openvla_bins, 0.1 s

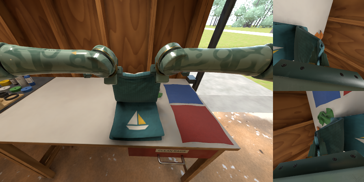R 102 -87 493, -1 2 100, 0 100 -2, 8. L -102 -80 494, 1 3 100, 0 -100 3, 8. Base. Head 0 36. Camera 1316, 0 -81 -58

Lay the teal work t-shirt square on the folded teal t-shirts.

129 129 128 128 128 128 14 128 129 127 128 128 128 10 128 128 128 128 128
